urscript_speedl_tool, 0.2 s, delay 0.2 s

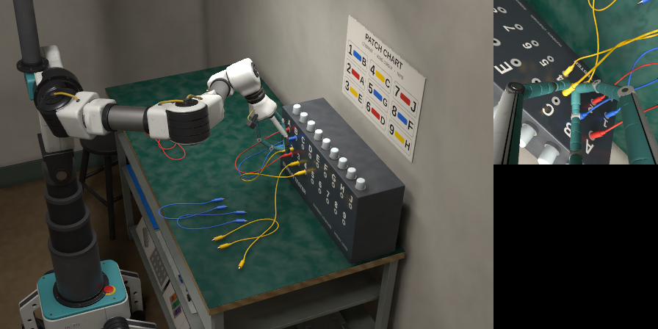R 115 1292 1843, 43 90 0, -51 24 82, 5, tips 0 -15 198, 3 4 196, -6 4 198. Base. Camera 1489, 0 59 81, 100 0 0

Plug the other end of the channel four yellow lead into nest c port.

speedl(in_tool([0.000, 0.000, 0.000, 0.00, 0.00, 0.00]), a=5)
rq_move(253)
set_thumb([0.000, 0.005, -0.004])
set_index([-0.005, -0.002, -0.002])
set_middle([0.007, -0.005, -0.002])
set_base([0.000, 0.000, 0.00])
